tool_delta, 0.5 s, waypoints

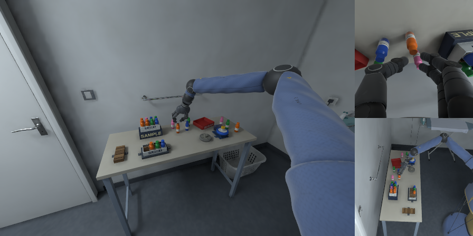R 8 471 912, -27 89 37, -95 -19 -24, 26, tips 0 -25 176, 15 24 178, -15 23 178. Base. Head -19 26. Camera 599, 0 44 90, 100 0 0

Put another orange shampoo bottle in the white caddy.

R509497521500500500499t500502500i500498500m500498500 B500500500
